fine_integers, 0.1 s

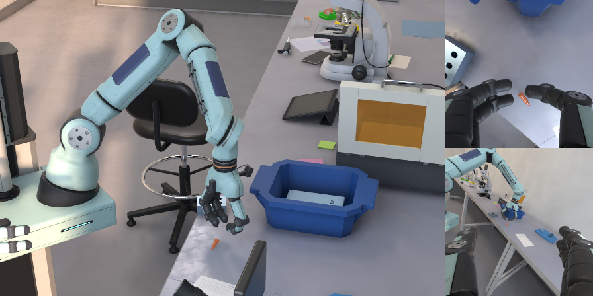R 523 -126 1139, 7 99 -12, 94 -2 34, 152, tips 0 -92 177, 15 90 178, -15 90 178. L 497 423 937, 0 0 -100, 99 11 0, 20, tips 0 22 159, 15 -21 160, -15 -21 160. Camera 1847 -428 1998, -75 47 -46, 53 85 -1
52331,-12583,113890,-11556,-15401,-14345,15230,0,-9175,17672,1517,9013,17823,-1517,9013,17823,49703,42288,93735,-20950,-23404,59,2039,0,2212,15887,1517,-2077,15974,-1517,-2077,15974

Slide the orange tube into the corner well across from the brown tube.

52321,-12567,113904,-11550,-15403,-14343,15230,0,-9174,17672,1517,9012,17824,-1517,9012,17824,50562,41150,93121,-21555,-22846,60,2082,0,2226,15846,1517,-2023,15990,-1517,-2023,15990
